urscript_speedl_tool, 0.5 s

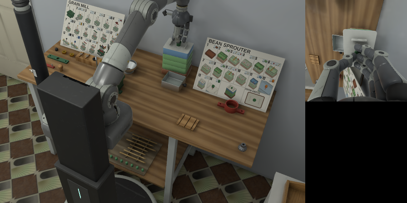R 165 1040 1553, -2 100 -5, 38 5 92, 0, tips 0 -9 176, 30 3 177, 0 10 177, -30 4 176. Base. Camera 1282, 1 70 71, 100 -2 0

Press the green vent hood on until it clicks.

speedl(in_tool([0.001, -0.001, -0.026, 0.00, 0.00, 0.00]), a=5)
rq_move(255)
set_thumb([0.000, -0.008, 0.002])
set_index([0.000, 0.002, 0.001])
set_middle([0.000, 0.004, 0.001])
set_ring([0.000, 0.002, 0.001])
set_base([0.000, 0.000, 0.000])
